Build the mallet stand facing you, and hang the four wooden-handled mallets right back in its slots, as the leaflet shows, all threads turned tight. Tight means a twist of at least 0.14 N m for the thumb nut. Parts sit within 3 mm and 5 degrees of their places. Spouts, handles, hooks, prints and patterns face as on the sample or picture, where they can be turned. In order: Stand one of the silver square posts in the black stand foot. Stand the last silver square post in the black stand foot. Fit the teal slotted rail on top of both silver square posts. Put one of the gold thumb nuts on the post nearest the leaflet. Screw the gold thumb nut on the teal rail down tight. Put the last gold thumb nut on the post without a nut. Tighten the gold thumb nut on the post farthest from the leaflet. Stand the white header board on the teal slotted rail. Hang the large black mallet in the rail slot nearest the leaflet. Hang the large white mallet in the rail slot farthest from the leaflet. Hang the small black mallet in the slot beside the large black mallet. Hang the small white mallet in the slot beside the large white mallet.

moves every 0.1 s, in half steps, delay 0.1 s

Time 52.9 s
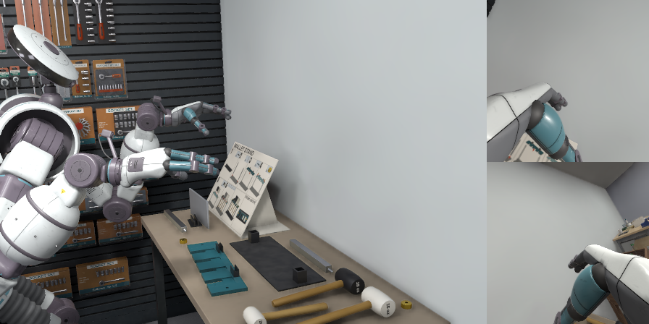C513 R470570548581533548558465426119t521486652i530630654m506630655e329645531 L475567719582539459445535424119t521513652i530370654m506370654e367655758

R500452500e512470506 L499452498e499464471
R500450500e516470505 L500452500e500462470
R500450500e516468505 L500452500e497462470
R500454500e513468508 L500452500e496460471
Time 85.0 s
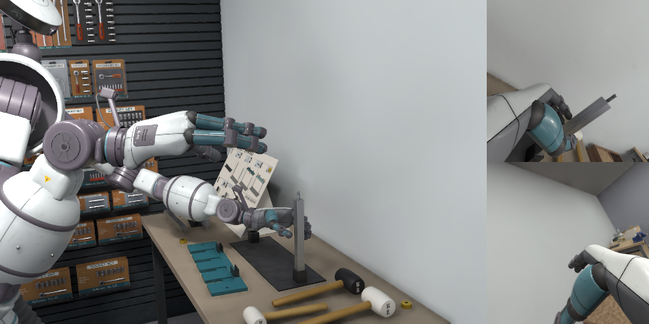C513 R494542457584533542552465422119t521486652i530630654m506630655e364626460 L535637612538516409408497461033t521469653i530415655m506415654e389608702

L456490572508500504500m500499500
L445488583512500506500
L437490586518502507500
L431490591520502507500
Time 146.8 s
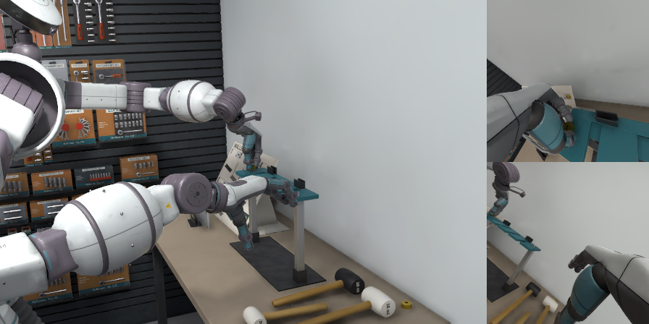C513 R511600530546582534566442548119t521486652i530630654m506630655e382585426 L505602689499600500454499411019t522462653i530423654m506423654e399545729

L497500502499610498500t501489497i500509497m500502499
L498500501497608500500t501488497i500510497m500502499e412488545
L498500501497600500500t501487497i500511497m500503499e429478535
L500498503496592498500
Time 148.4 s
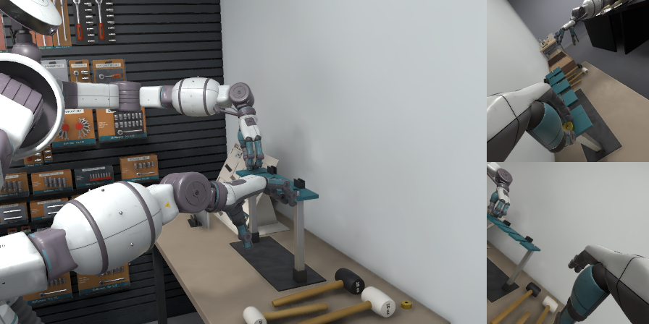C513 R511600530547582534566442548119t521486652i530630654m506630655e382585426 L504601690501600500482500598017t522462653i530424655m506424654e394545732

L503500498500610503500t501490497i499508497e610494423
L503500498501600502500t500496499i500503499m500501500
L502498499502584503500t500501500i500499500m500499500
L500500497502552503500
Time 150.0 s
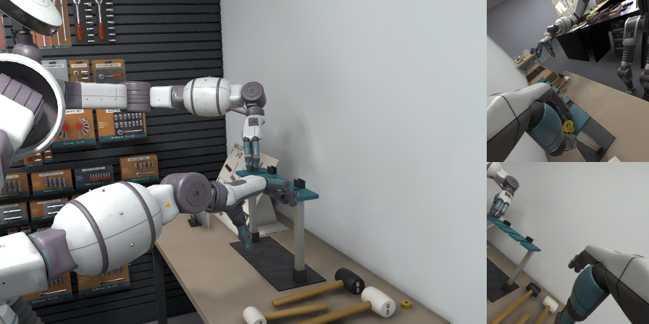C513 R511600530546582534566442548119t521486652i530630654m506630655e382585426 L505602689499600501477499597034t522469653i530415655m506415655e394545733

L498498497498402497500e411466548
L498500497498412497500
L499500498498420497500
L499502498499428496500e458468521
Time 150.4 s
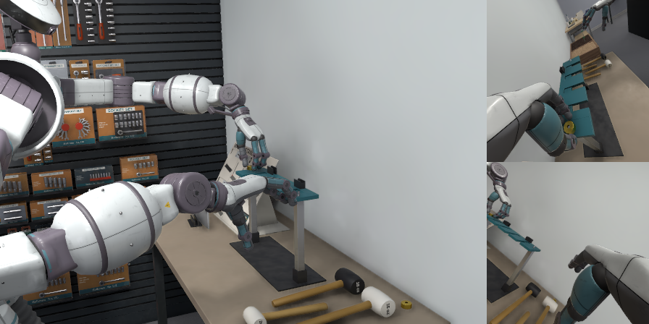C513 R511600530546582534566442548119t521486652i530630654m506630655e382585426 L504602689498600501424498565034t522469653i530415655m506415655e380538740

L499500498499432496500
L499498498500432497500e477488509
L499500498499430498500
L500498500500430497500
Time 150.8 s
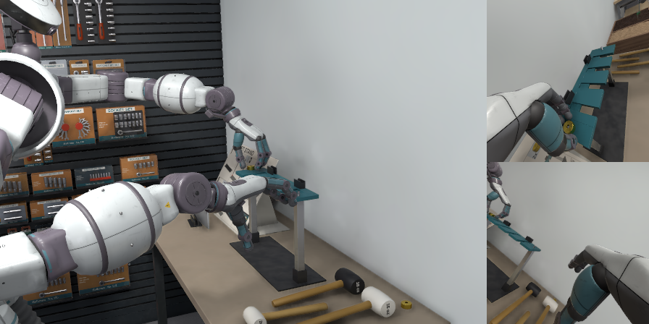C513 R511600530547582534566442548119t521486652i530630654m506630655e382585426 L504602689499600500403499523034t522469653i530415655m506415655e376535742

L500502500500428497500
L502500499502422499500
L502500499502414499500
L502500499503404500500e560508473
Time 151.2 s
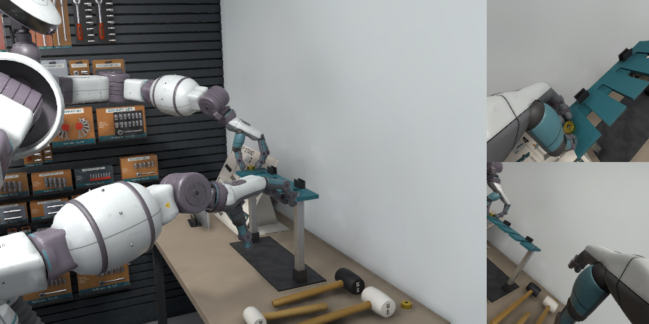C513 R511600530546582534566442548119t521486652i530630654m506630655e382585426 L504602689500600499404499471034t522469653i530415655m506415655e379536741

L500502497501396502500
L503498498503390500500e594506453
L503500498503388500500t500498500i499502500m500502500
L502500499504400502500t500494500i499506500m500505500e592510442
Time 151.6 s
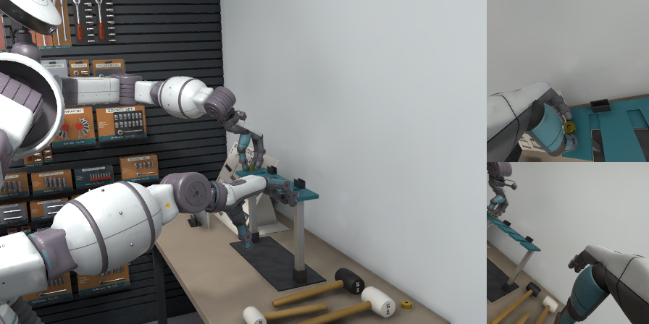C513 R511600530546582534566443548119t521486652i530630654m506630655e382585426 L504602689500600498449499414034t522469653i530415655m506415655e395539733

L502498499502416503500i500506500m500505500
L500498500502448503500t500495500i500506500m500505500
Lt500496500i500506500m500505500
Lt500496500m500505500
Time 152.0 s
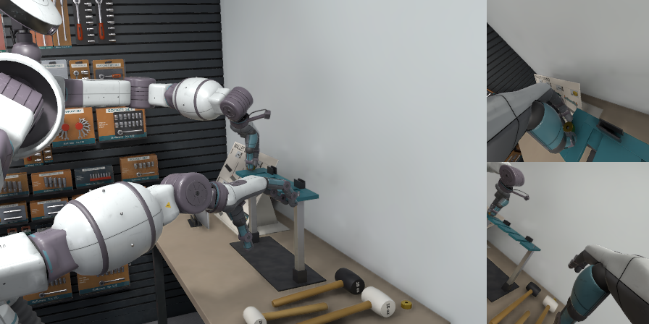C513 R511600530546582534566443548119t521486652i530630654m506630655e382585426 L504602688500600499486499401022t522464653i530421655m506422655e405541726

Lt500498499i500503499m500500499
Lt500494498i500505498m500500499
L500500500500512500500t500491497i500506497m500501498
L500500500500538500500e471486524
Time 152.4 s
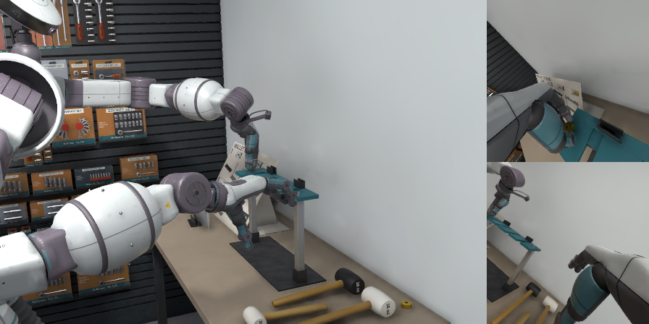C513 R511600530546582534566443548119t521486652i530630654m506630655e382585426 L504602688499600499483499401019t522463653i530423655m506423654e405541726

L498500501500568500500t501490498i500508498m500503500
L496498501500592500500t501489498i500509498m500503500e422482553
L497498502499606498500t501488497i499510497
L497500502499612498500t501487497i499510497m500503499e402488553
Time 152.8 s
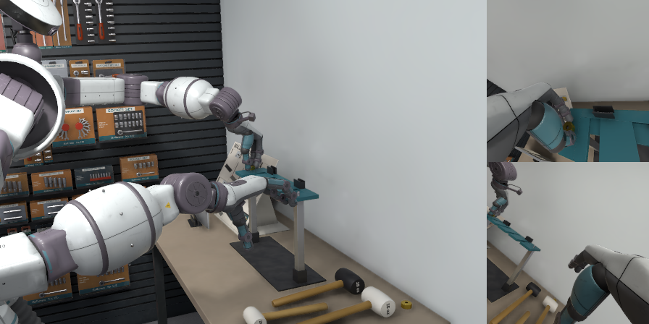C513 R511600530546582534566442548119t521486652i530630654m506630655e382585426 L504602689498600500440499420018t521462653i530423655m506424654e397538732

L498500501499608498500t502486496i499511497m500504498
L498498501497598500500e431480534
L498500501496590498500
L500498503496580498500e462486516
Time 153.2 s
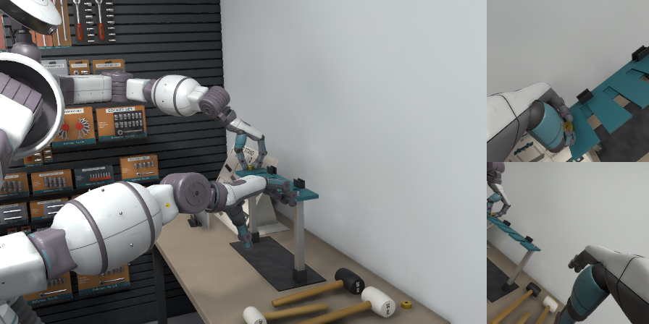C513 R511600530546582534566443548119t521486652i530630654m506630655e382585426 L504602689499600501401499486017t522462653i530423655m506425654e379534741

L500500503497574500500
L502500503497570500500
L501500502497570500500
L501500502497570500500
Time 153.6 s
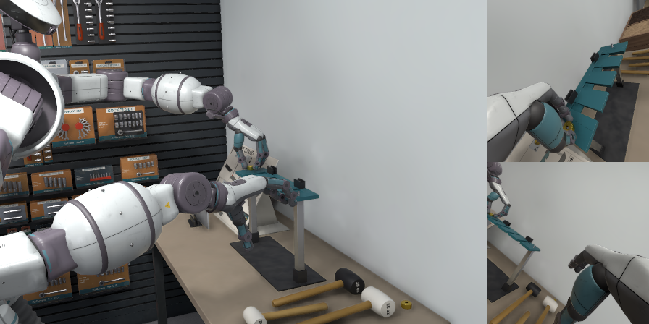C513 R511600530546582534566442548119t521486652i530630654m506630655e382585426 L504602689500600501404500529017t522462653i530423655m506425653e376534742

L501498502498570501500
L502498503498572501500e530564483
L501498502498580501500e545576474
L501502502498586501500
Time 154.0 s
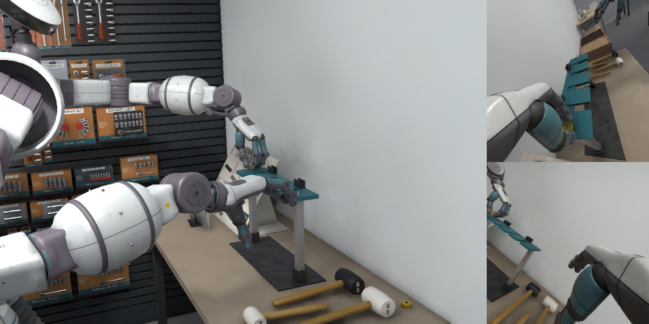C513 R511600530546582534566443548119t521486652i530630654m506630655e382585426 L504602689500600500434500575017t522461653i530423655m506425653e381545739

L503498500500596503500
L504500499500604503500
L503500498500610503500e609500432
L503500498500610503500t500489497i500509497m500502499
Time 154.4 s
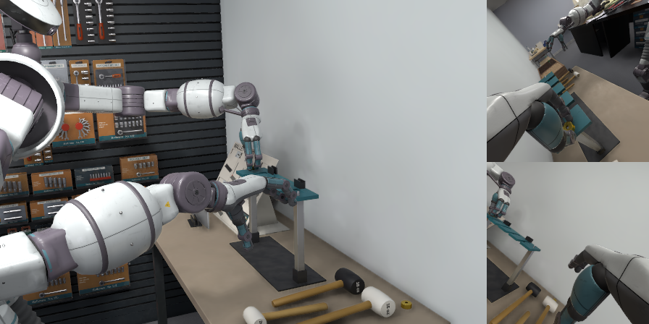C513 R511600530547582534566443548119t521486652i530630654m506630655e382585426 L504602689501600500488501599017t522461653i530423655m506425653e393549732

L502498499501600502500t500496499i500503499m500501500
L503500498502584503500t500501500i500499500m500499500e578482437
L502498499502552503500
Lt500501500i500499500m500499500
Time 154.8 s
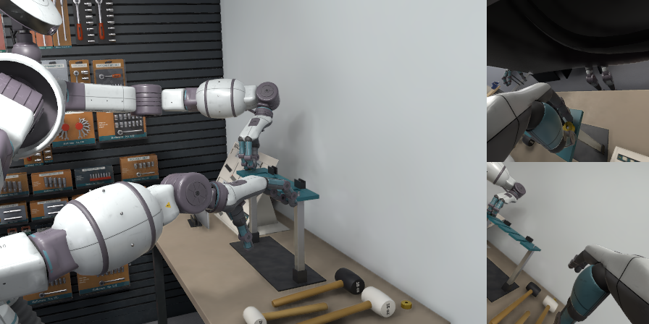C513 R511600530546582534566443548119t521486652i530630654m506630655e382585426 L505601689501600499552500586020t522463653i530421655m505424654e413546718

Li500499500m500499500
Lt500502500i500497500m500497500
Lt500506500i500492500m500493500
Lt500507500i500494500m500493501
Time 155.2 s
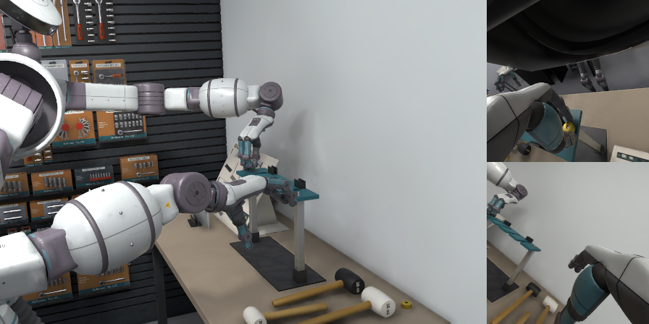C513 R511600530546582534566442548119t521486652i530630654m506630655e382585426 L505601689500600499553500585024t522465653i530419655m505422654e414546717

L499500498500492500500t500504500
L499500498500476500500
L498500501500448500500i500501499m500499500
L498500504502414499500e421510561
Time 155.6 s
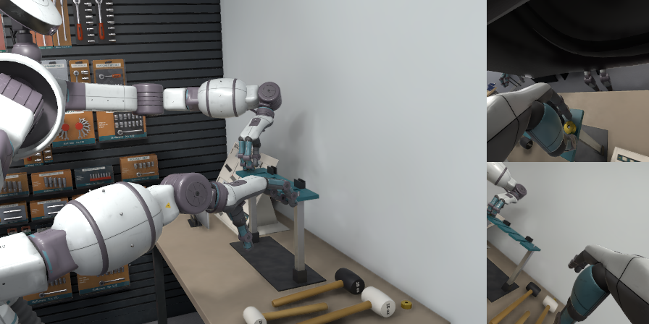C513 R511600530546582534566442548119t521486652i530630654m506630655e382585426 L505601689500600500538500592034t522470653i530414655m505416655e410547720

L495500504500392497500
L494498502499384498500e384502578
L496498498498388497500e391486568
L499498498498396497500e406464557
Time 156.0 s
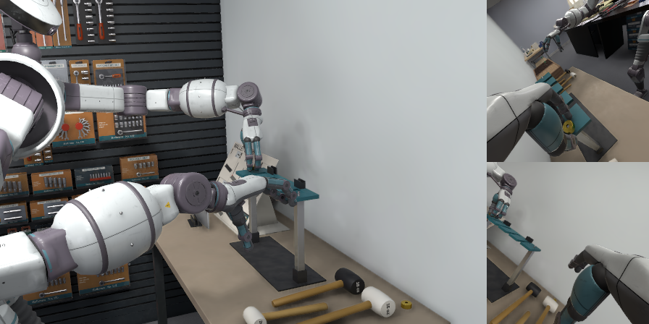C513 R511600530546582534566442548119t521486652i530630654m506630655e382585426 L504602689498600501465498594034t522470653i530415654m505415654e391547734

L500496497499404496500e422432546
L498502497498416497500e441420534
L499498498498426494500
L497502500498432497500e469454515
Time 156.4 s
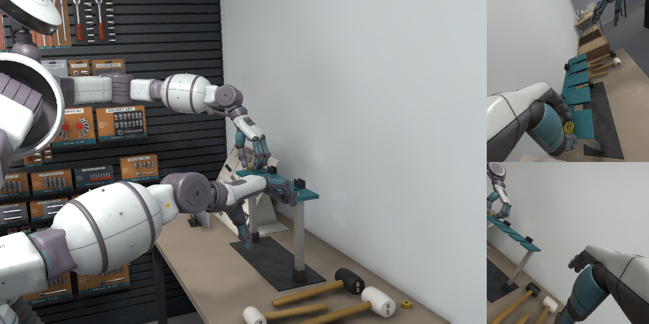C513 R511600530547582534566442548119t521486652i530630654m506630655e382585426 L505601689499600501422499562034t522470653i530415654m505415654e381537740

L499502498499434498500e482458509
L500498497500436497500e494456502
L500498497502436499500
L499500498502438499500
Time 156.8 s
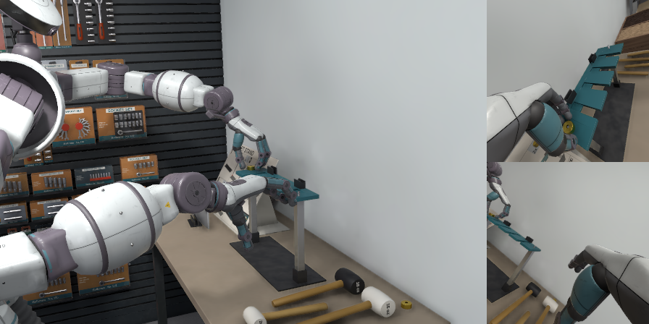C513 R511600530547582534566442548119t521486652i530630654m506630655e382585426 L504602689499600500401499516034t522470653i530415654m505415654e377526742

L500502500502434499500e515494494
L503500500502426499500
L503498500502418499500
L502502499502406499500e561500472
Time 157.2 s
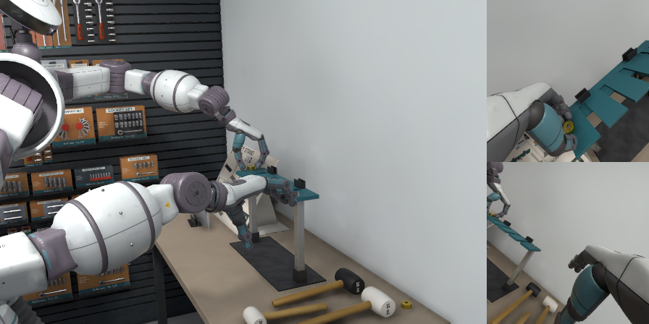C513 R511600530546582534566442548119t521486652i530630654m506630655e382585426 L504602689499600499406499467034t522470653i530415654m505415654e382526740

L503500498503392500500
L503500498501384502500e602498442
L503500498502382503500i500499500
L502500499504398502500t500496500i500502500m500504500e592508439
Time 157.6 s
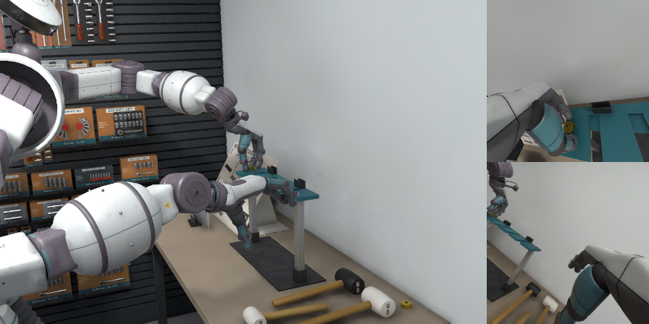C513 R511600530547582534566442548119t521486652i530630654m506630655e382585426 L504602689501600497446498416034t522470653i530415654m505415654e393527734

L499504498504426505500t500493500i500506500m500505500
L500500500502458503500t499490500i500510500m500505500
Lt499496500i500504500m500505500
Lt499500500i500504500m500505500
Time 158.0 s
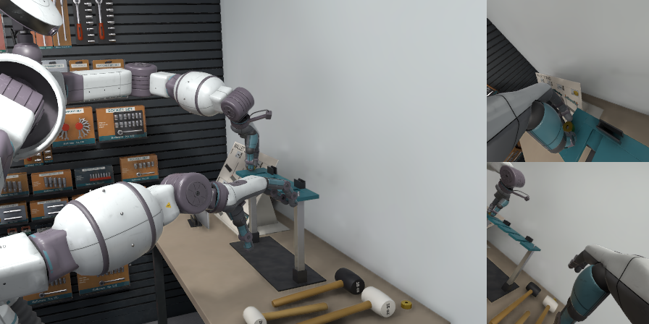C513 R511600530546582534566443548119t521486652i530630654m506630655e382585426 L505602689500600499489499401021t521463653i530421655m505421654e407529725

Lt501498499i500501500m501501500
L500502500501500502500t501492498i500504499m501501499
L500502500501502502500t501490497i500504498
L500500500500522500500t501490498i499506498m500503499
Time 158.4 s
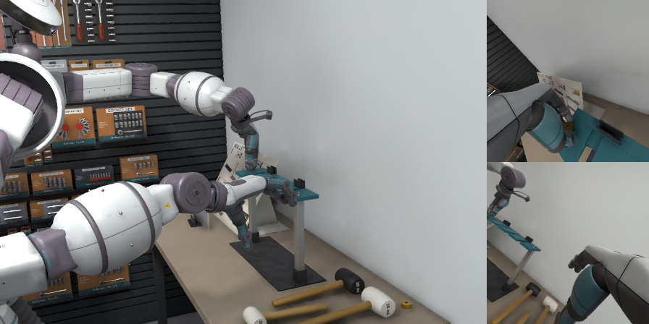C513 R511600530546582534566442548119t521486652i530630654m506630655e382585426 L504602689500600499488499401019t522462653i530422654m506422654e407529724

L498500501500550500500e460486530
L497500502500580500500i499507499
L495500504500600500500t501489497i500508498m500503499e414486556
L495500504499610498500t501488497i500509498m500504499
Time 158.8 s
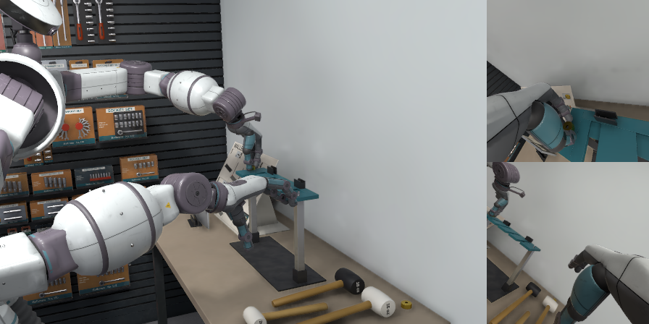C513 R511600530546582534566442548119t521486652i530630654m506630655e382585426 L504602689499600500444499417018t522461653i530422655m506423654e397527732

L497500502497610500500t501487496i500509497m500504498e405496553
L498500501497604500500e418494541
L500500503497594500500e439484528
L500500503498586497500
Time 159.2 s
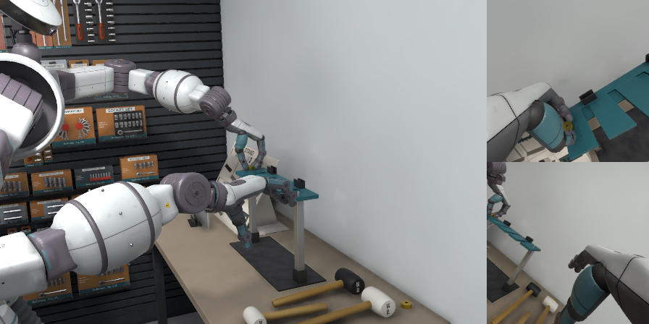C513 R511600530547582534566442548119t521486652i530630654m506630655e382585426 L504602689498600501404499474017t522461653i530423654m505423654e382524740

L500500503496576498500
L500500503497568500500e479498508
L501500504497564500500
L502498503497564500500
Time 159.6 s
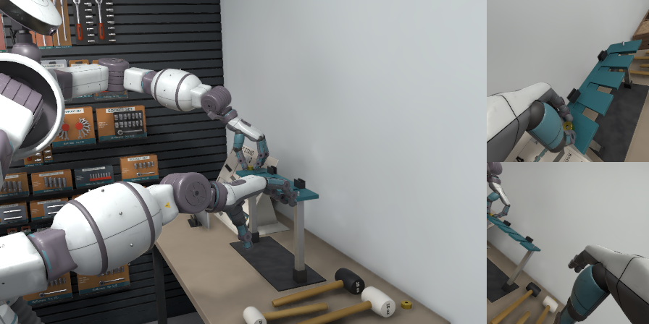C513 R511600530547582534566442548119t521486652i530630654m506630655e382585426 L504602689499600501402499522017t522461653i530423654m505423654e378524742

L501500502497564500500
L501498502500564500500e510552497
L501498502500566500500e518578491
L503498500498572501500e531600482
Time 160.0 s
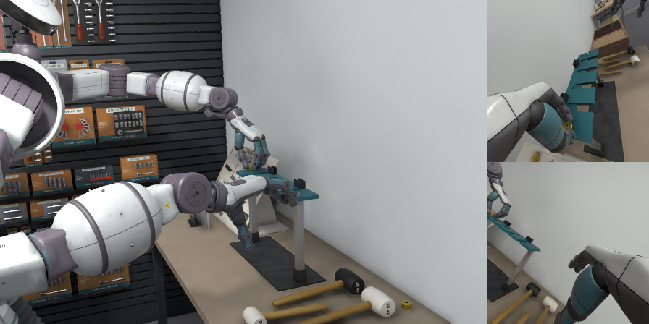C513 R511600530546582534566443548119t521486652i530630654m506630655e382585426 L504602689500600501421499562017t522461653i530423654m505423654e379534741

L504498502498580501500e547604470
L502500503498590501500e568584457
L501498502498600501500
L502498499500608503500t500488497
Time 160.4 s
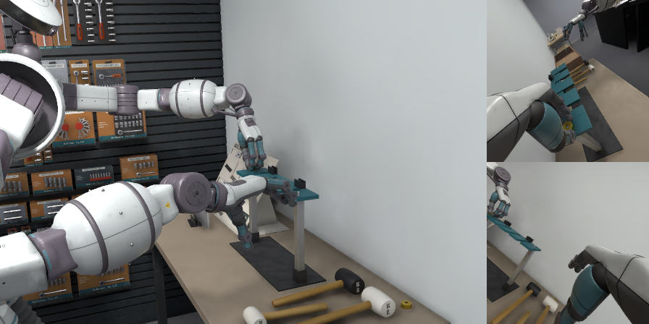C513 R511600530547582534566442548119t521486652i530630654m506630655e382585426 L504602690501600500470501596017t522461653i530423654m505423654e391550734

L502500496501612502500t500489497e612486429
L503498498501604502500t500495499i500504499m500502500
L503498500502588503500t501500500i500499500m500499500e587472436
L502498499502560503500
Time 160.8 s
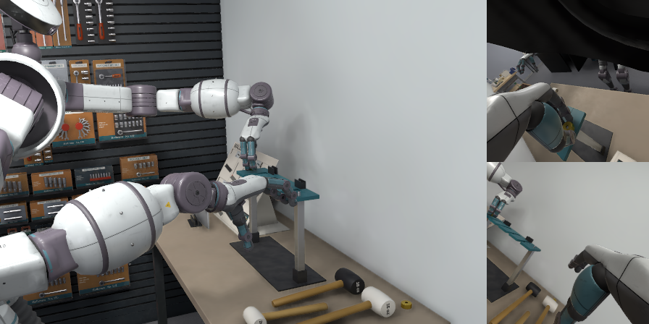C513 R511600530546582534566443548119t521486652i530630654m506630655e382585426 L505602689501600498539501592019t522462653i530422654m505423654e409548721

L500498500502530503500t500501500i500499500m500499500
Lm500499500
Lt499501500i500499500m500498500
Lt499505500i500494500m500494500
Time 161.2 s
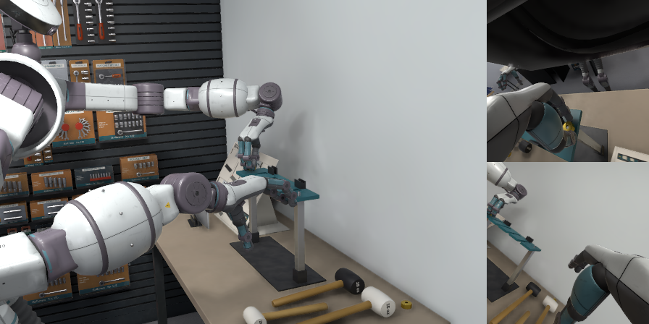C513 R511600530546582534566442548119t521486652i530630654m506630655e382585426 L505602689500600499551501586022t523463653i530421654m505421654e413546718

Lt499507500i500493500
L502498499502492499500i500495500
L500498500502478499500t499503500m500498500
L498498501500450500500
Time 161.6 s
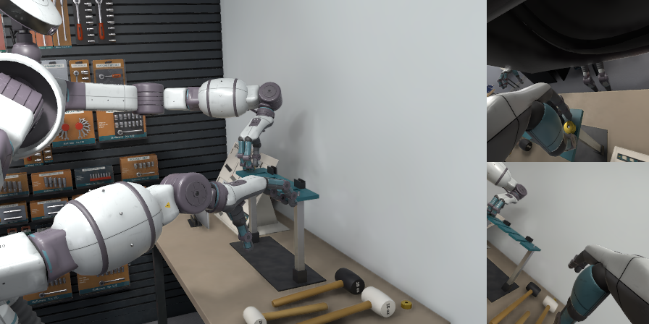C513 R511600530546582534566442548119t521486652i530630654m506630655e382585426 L505601689500600500545500589034t522469653i530414654m505416654e412546719

L497500502500418500500e424510559
L497500502499392498500
L496500501499384498500e386500577
L496498498498388497500e391484568
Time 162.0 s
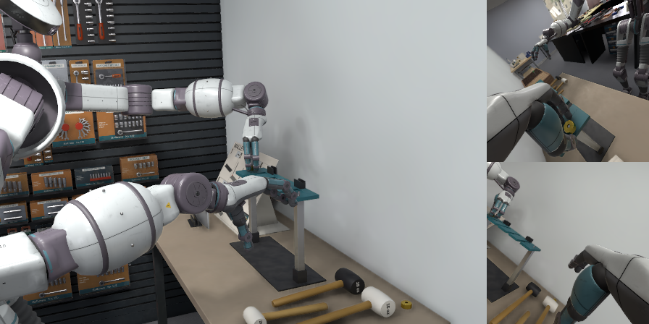C513 R511600530546582534566442548119t521486652i530630654m506630655e382585426 L505602689499600501491499600035t521470653i530414654m505415654e401548728

L499496498499398496500e404464556
L499498496499406496500e423438544
L499500496498416497500e444418532
L499500498498426497500
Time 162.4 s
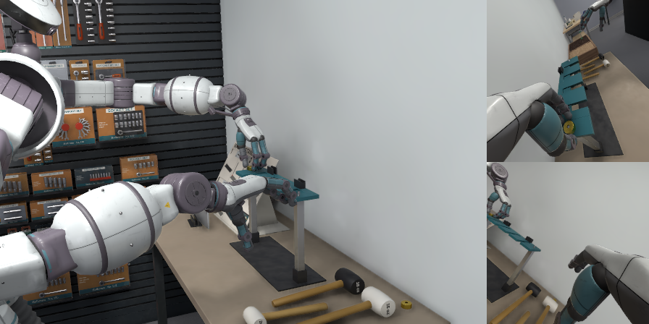C513 R511600530546582534566442548119t521486652i530630654m506630655e382585426 L504602689498600501425498566035t521470653i530414654m505415654e381536740

L497498500498434497500e471448514
L497504500500436497500
L499500498500436497500e492456503
L500498497502438499500
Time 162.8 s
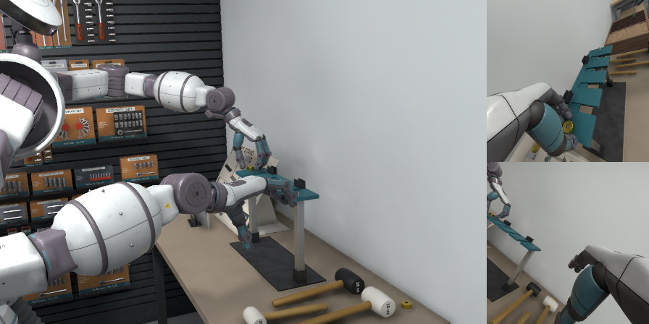C513 R511600530546582534566442548119t521486652i530630654m506630655e382585426 L504602689499600500405499532035t521470653i530414654m505415654e377529742

L502498499502438499500
L502502499502436499500e517494493
L502500499502426499500
L502498499502418499500e543496481
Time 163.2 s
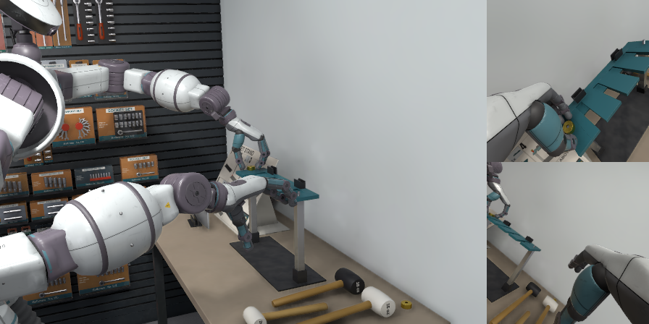C513 R511600530546582534566442548119t521486652i530630654m506630655e382585426 L504602689499600499401499488035t521470653i530414654m505415654e378525741

L502502499502406499500
L503502498503394500500e582500459
L503502498501384502500e598500445
L503500498502380503500
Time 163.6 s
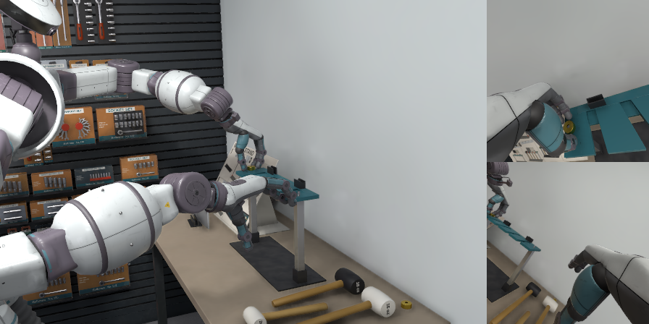C513 R511600530546582534566443548119t521486652i530630654m506630655e382585426 L504602689501600498437499422035t521470653i530414654m505415654e393525734

L502500499502394503500t500496500i499503500m501502500e595510437
L500506497504422505500t500493500i499506500m501506500
L500500500504452502500t500495500i500509500m500509500
L500498500502478503500t500496500i500505500m500504500
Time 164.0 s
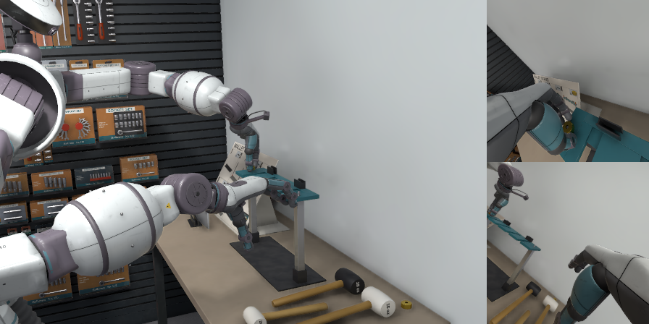C513 R511600530546582534566443548119t521486652i530630654m506630655e382585426 L505602689501600499489499401024t521464653i530420655m506420654e407528724

Lt500496500i500505500m500504500
Li499500500m500503500
Lt500498499i500503499m500501500
L499502498500504500500t500495498i500505498m500501499
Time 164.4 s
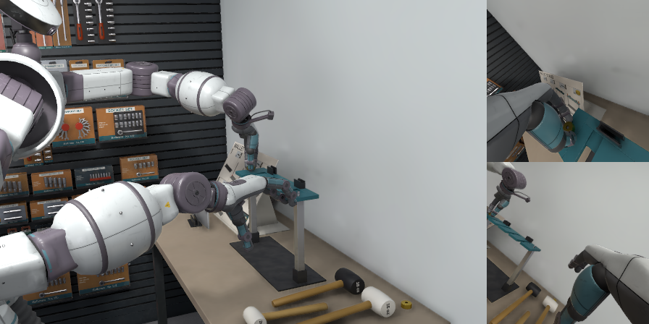C513 R511600530546582534566442548119t521486652i530630654m506630655e382585426 L505602689500600499492499400020t521463653i529422655m506423654e408528723

L498500501500526500500t501492498i500507498m500501499
L498500501500556500500t501492498e457484532
L497498502500584500500t501491498i500507498m500502499
L497498502499604498500t501490497i500508498m500503499e411486558
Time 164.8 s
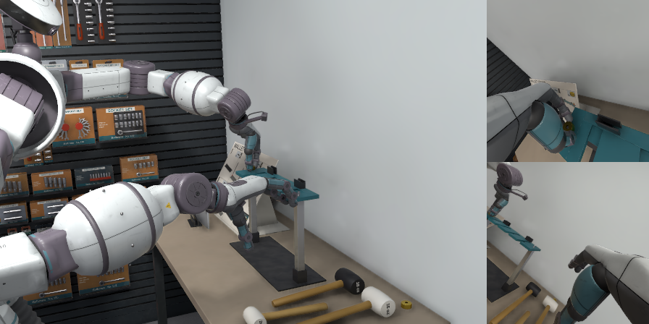C513 R511600530546582534566442548119t521486652i530630654m506630655e382585426 L505602689499600500468500405018t522462653i530423654m506424654e405527726

L497500502499612498500t501489497i500509498
L497500502499614498500t501488497e405496553
L498500501499604498500i500510497m500503499e418492541
L500500503497594500500t500488497e437484529
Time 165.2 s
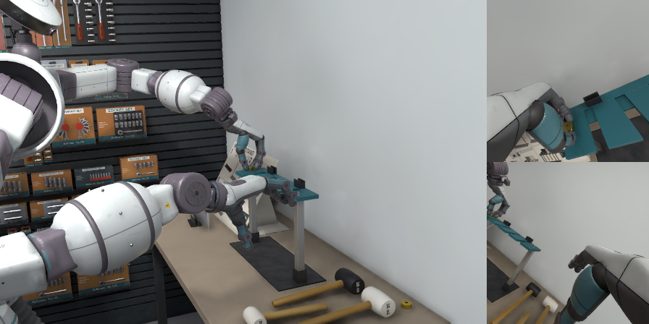C513 R511600530546582534566442548119t521486652i530630654m506630655e382585426 L504602689499600501408499460017t522462653i530423655m506424654e384524739

L498500501497586500500
L500500503497576500500
L500500503497568500500
L501500504497564500500e492504503
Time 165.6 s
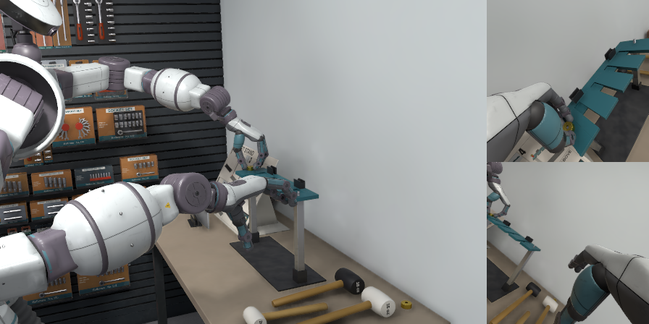C513 R511600530546582534566442548119t521486652i530630654m506630655e382585426 L504602689499600501401499512017t521462653i531424654m505424654e378523741

L501498502497564500500
L503498500497562500500
L503498500497562500500e510562497
L501498502498562501500e515584494
